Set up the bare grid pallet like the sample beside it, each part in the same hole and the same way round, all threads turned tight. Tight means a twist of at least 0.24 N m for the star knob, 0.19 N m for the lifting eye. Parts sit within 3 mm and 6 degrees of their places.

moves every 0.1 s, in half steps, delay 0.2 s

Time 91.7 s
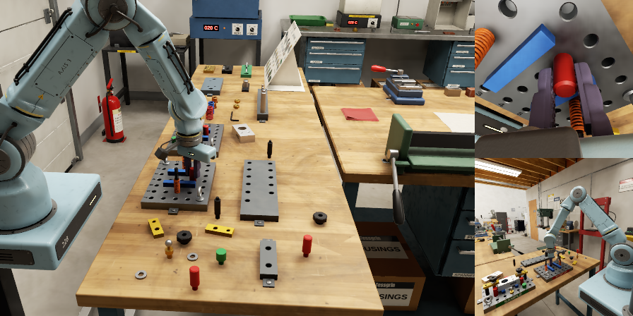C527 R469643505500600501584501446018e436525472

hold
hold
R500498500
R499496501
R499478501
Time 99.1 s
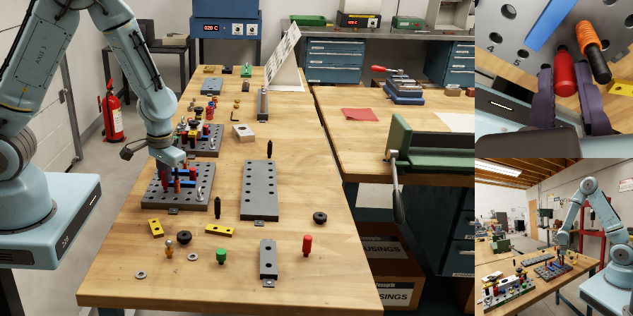C527 R453638490500600501574500432018e422515466

R500510500
R500510500
R500510500
R500510500
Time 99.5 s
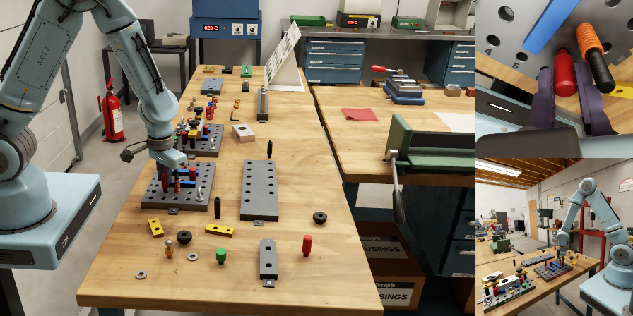C527 R453640490499600500574501432018e424516467

R500510500
R500510500
R500512500
R500508500
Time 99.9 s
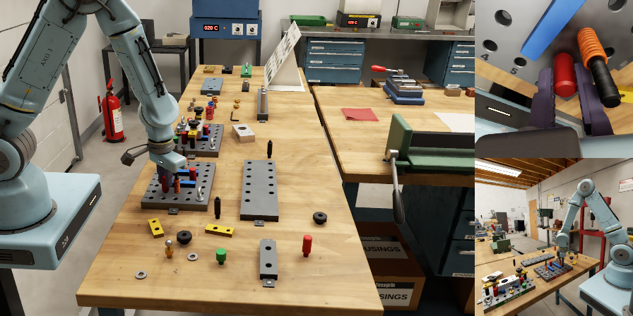C527 R453642490499600500574500432018e426518468

R500500500
R500500500500500500504
hold
hold
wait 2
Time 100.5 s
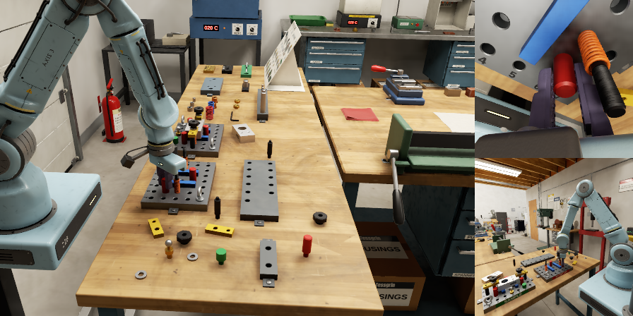C527 R453643490500600500574500432018e426518469

R500500500500500500510
hold
hold
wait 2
R500498500
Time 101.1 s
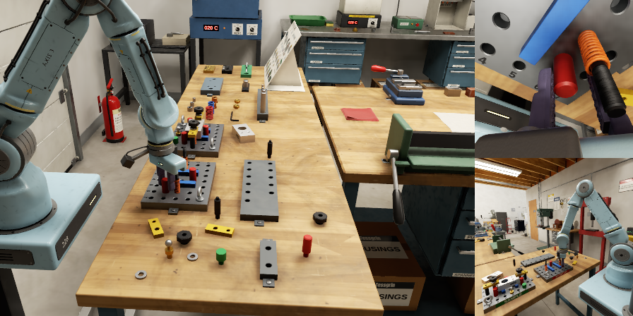C527 R453643490500600500574500432028e426518469

R499496501
R499480501
R499460499
R500434500
R501414499
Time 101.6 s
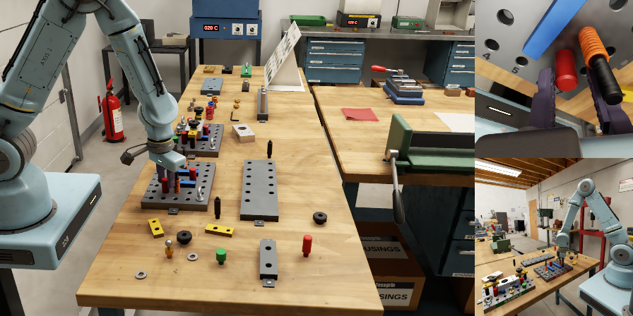C527 R453640491500600500574500432028e425517468

R521418487500502500500
R548438469500506500500
R575462455
R586480446500506500500
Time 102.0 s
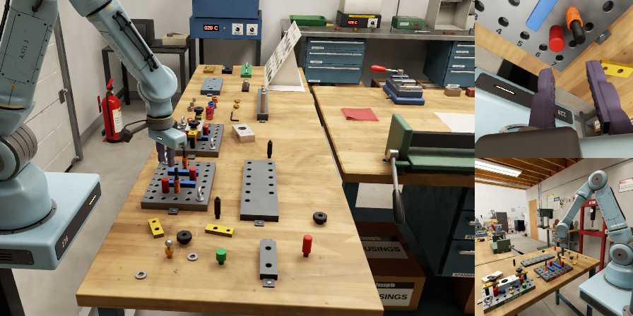C527 R458622488500600500572500431028e411509461

R589494443
R591500440500504500500
R589504443500504500500
R587506445500504500500
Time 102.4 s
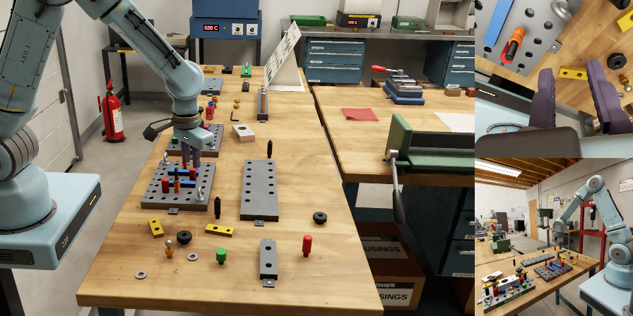C527 R474619477500600500570500429028e417512456

R587508445500504500500
R589510443
R587512445499502499500
R589514443499504499500
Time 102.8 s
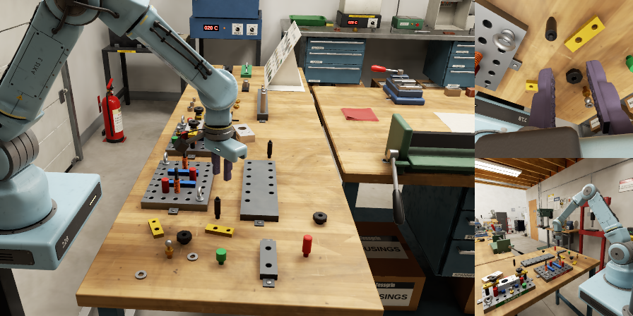C527 R496621464499600501568501427028e432522448

R590516445
R589518443500504500500
R587520445500504500500
R587524445500504500500
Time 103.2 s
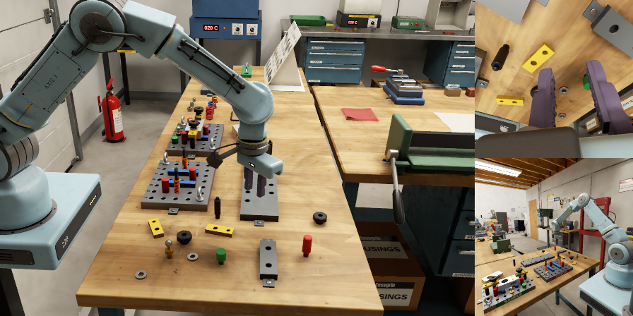C527 R515624451499600500566501425028e444533443

R586528446500504497500
R582534448500506497500
R568536457500506500500
R550540470500504500500
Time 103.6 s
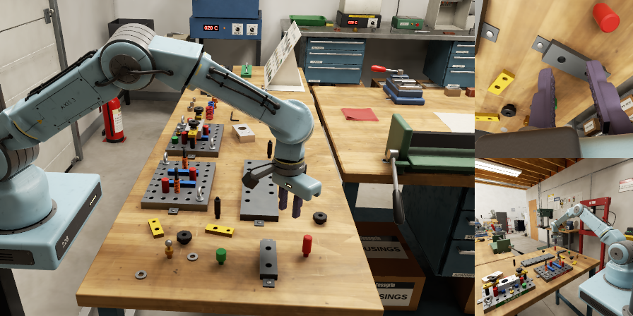C527 R531629441500600500564500423028e454546440

R526530484
R508512494499502499500
hold
hold
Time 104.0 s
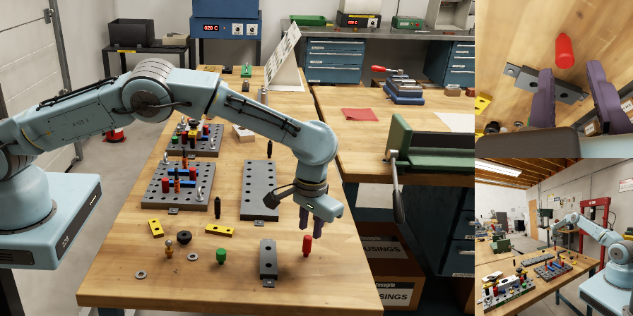C527 R540636435500600500562500421028e462561438

R500508503501500499500
R499518504503500497500
R499526501
R500526500
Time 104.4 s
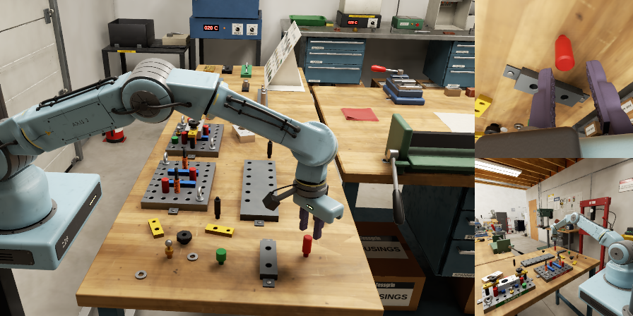C527 R540637436501600501562500421028e462561438

R500522500
R501516499
R501510499
hold
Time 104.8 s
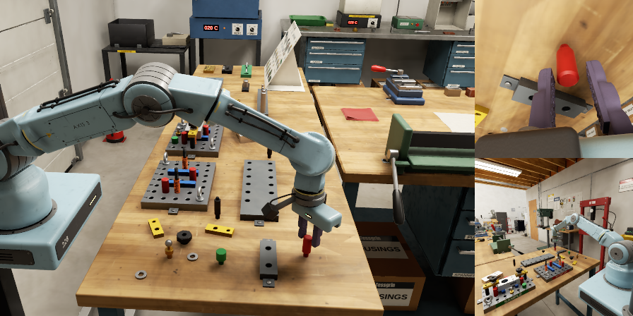C527 R540642436501600501562500421028e463563437

hold
hold
R500500500500500500486
hold
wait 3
